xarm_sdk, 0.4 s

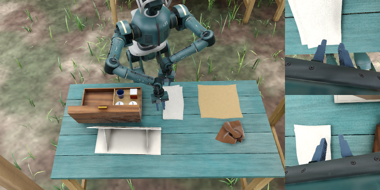R 547 -150 85, 27 0 -96, -19 -98 -5, 30. L 373 -31 88, 3 1 -100, -61 -79 -3, 30. Base. Camera 1397 -536 1558, -55 17 -82, 36 93 -4
right.set_servo_cartesian([547.3, -149.8, 85.1, -177.0, -15.6, -11.8])
right.set_gripper_position(236)
left.set_servo_cartesian([373.1, -30.7, 87.7, -178.5, -1.1, -37.4])
left.set_gripper_position(235)
base.move(0.0, 0.0, 0.0)

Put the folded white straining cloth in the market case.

right.set_servo_cartesian([521.2, -125.2, 105.2, -179.7, -14.0, 21.6])
left.set_servo_cartesian([438.9, 38.9, 104.2, -181.9, -4.7, -66.4])
base.move(0.0, -0.1, 0.0)
